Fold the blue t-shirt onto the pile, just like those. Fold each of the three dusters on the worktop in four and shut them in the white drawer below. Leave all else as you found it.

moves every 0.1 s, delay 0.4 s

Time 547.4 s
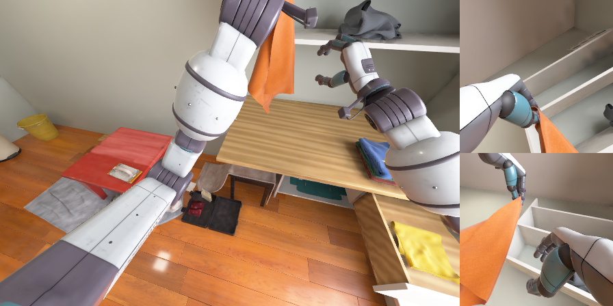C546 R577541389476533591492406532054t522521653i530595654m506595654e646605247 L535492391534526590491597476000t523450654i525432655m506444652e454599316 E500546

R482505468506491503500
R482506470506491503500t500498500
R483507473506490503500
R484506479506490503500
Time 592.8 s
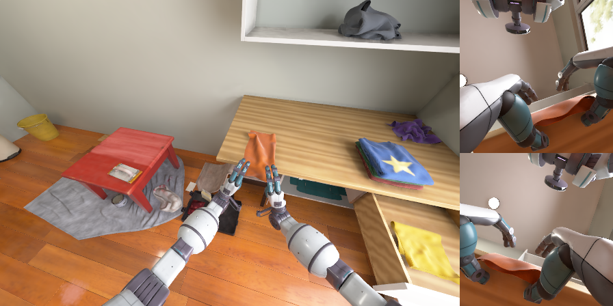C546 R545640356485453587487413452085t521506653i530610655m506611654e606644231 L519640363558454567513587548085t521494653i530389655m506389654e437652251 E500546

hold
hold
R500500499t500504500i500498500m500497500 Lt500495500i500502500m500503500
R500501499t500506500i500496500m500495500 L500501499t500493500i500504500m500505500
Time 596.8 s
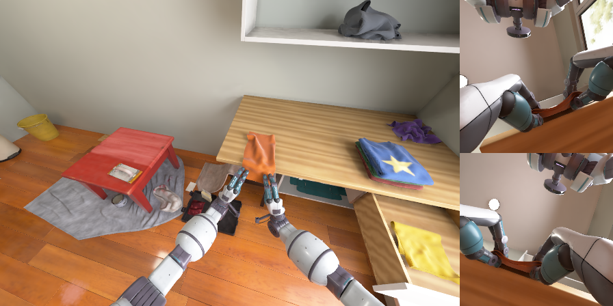C546 R543644350485453587487414452000t521546654i530564655m506562654e606644228 L517644357558454567513587548000t522455654i530437655m506439654e435653246 E500546

hold
hold
Re491506491
Re481511484
Re476513481
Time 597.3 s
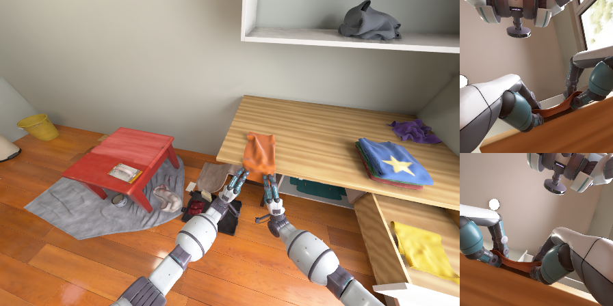C546 R543644350485453587487414452000t521547654i530563655m506561654e606644228 L517644357558454567513587548000t523455654i532437655m505443653e435653246 E500546

Re475512482
Re474512483 L500501500
Re477509486
R501500500
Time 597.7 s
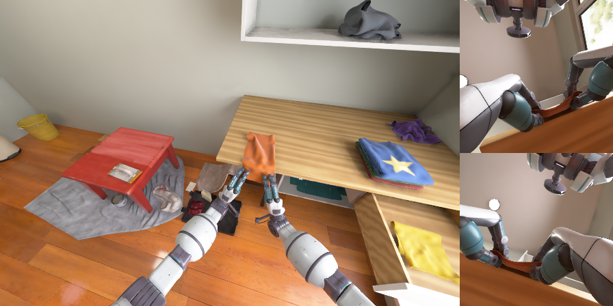C546 R543644350485453587487414452000t521547654i530563655m506561654e602647225 L517644357558454567513587548000t523455654i532437655m505443653e435653246 E500546

hold
hold
hold
hold
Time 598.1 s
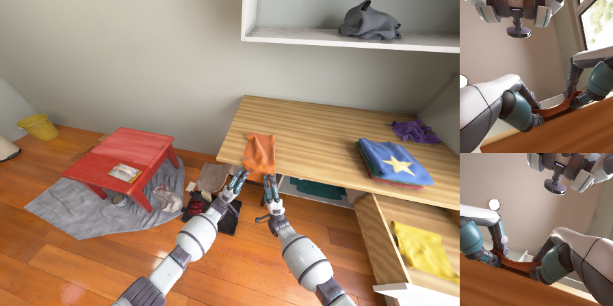C546 R543644350485453587487414452000t521547654i530563655m506561654e592651219 L517644357558454567513587548000t523455654i532437655m505443653e435653246 E500546

R499494498498500500500 L499494499498500500500
R499489497495500501500 L499489498496500501500
R499485496494500501500 L499485496494500502500
R499483496494500502500 L499484496494500502500
R499482497493500502500 L499482497493500501500
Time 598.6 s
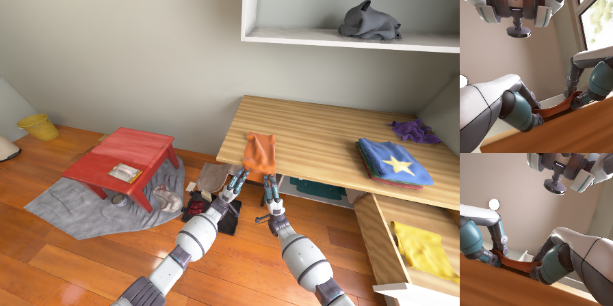C546 R543644350485453587487414452000t521547654i530563655m506561654e591651218 L517644357558454567513587548000t523455654i532437655m505443653e435653246 E500546

R499482498492500502500 L499482498493500501500
R500481498492501502500 L499480498492500502500
R500479498492501502500 L499479498492500502500e484500486
R499478499492500502500 L499478499492500502500
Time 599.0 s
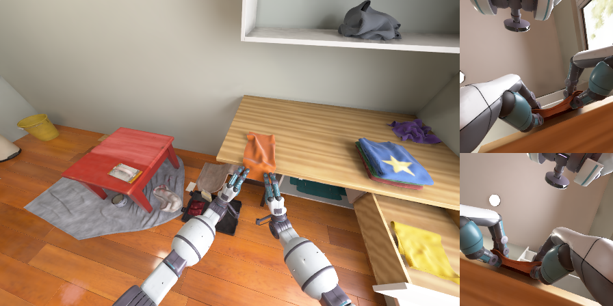C546 R543639349486460591488410458000t521547654i530563655m506561654e594651212 L517639356559461571511590541000t523455654i532438655m505443653e430654241 E500546

R499477500491500503500 L499478499491500502500
R500476502491499503500 L499477501491499502500
R500476503490499502500 L500476502491498502500
R501475507490498502500 L501476506490498502500
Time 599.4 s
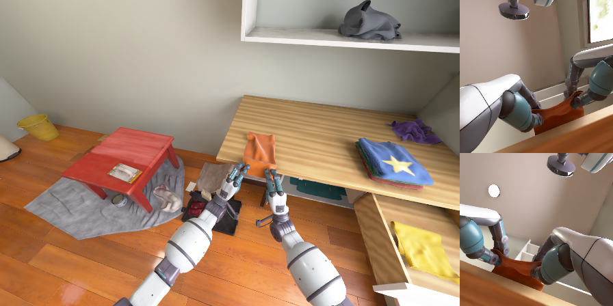C546 R542631348488470595491405469000t521547654i530563655m506561654e595650204 L517631355560470575509595531000t523455654i532438655m505443653e425654234 E500546

R501474510490498503500 L500475510490498502500
R502473514490498503500 L500474513490498502500
R502473517490498502500 L501474514490498502500
R503473520489499502500 L501474516489498502500
